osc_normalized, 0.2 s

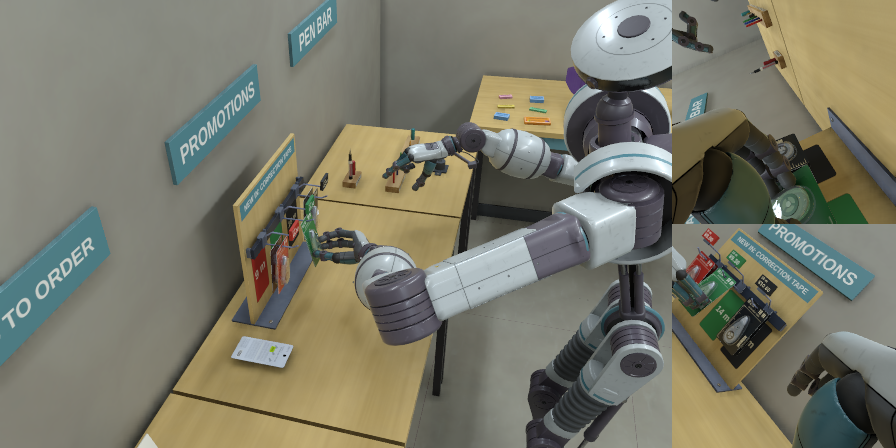R 582 -373 170, 55 11 -83, 72 45 53, 66, tips 22 -1 153, 21 116 155, 8 55 93. L 727 8 147, 98 0 -21, 0 100 1, 32, tips 22 -32 153, 33 -84 154, 9 -84 155. Base. Camera 247 1332 1183, 26 -79 -56, -96 -29 -4

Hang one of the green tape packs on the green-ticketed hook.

[0.000, 0.000, 0.000, 0.000, 0.000, 0.000, -0.11, 0.000, 0.000, 0.000, 0.000, 0.000, 0.000, 0.000, 0.000, 0.000, 0.122, 0.000, -0.029, 0.000, -0.159, -0.005, 0.71, 0.000, 0.000, 0.000, 0.000, 0.000, 0.000, 0.000, 0.000, 0.000, 0.000, 0.000, 0.000]
